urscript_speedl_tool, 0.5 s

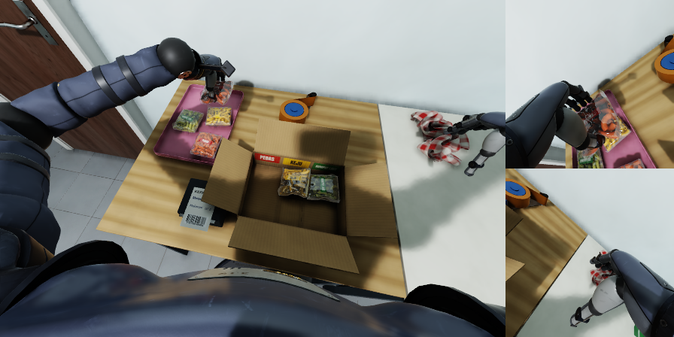R 493 389 276, 0 100 0, 12 0 99, 96, tips 15 -12 123, 21 106 124, 4 106 125, -13 107 122, -28 104 102. L -110 415 529, 4 98 18, -22 18 -96, 63, tips 16 -7 124, 21 -85 126, 4 -85 126, -13 -81 122, -27 -81 110. Base. Head 7 60. Camera 607, 0 87 50, 100 0 0

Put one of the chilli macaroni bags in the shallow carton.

speedl(in_tool([0.000, 0.000, 0.000, 0.00, 0.00, 0.00]), a=5) # right
rq_move(0) # right
set_thumb([0.000, 0.000, 0.000]) # right
set_index([0.000, 0.000, 0.000]) # right
set_middle([0.000, 0.000, 0.000]) # right
set_ring([0.000, 0.000, 0.000]) # right
set_little([0.000, 0.000, 0.000]) # right
speedl(in_tool([0.169, 0.155, 0.005, 0.00, 0.00, 0.01]), a=5) # left
rq_move(95) # left
set_thumb([0.000, 0.000, 0.000]) # left
set_index([0.000, 0.000, 0.000]) # left
set_middle([0.000, 0.000, 0.000]) # left
set_ring([0.000, 0.000, 0.000]) # left
set_little([0.000, 0.000, 0.000]) # left
set_base([0.000, 0.000, 0.000])
set_head([0.00, 0.00])
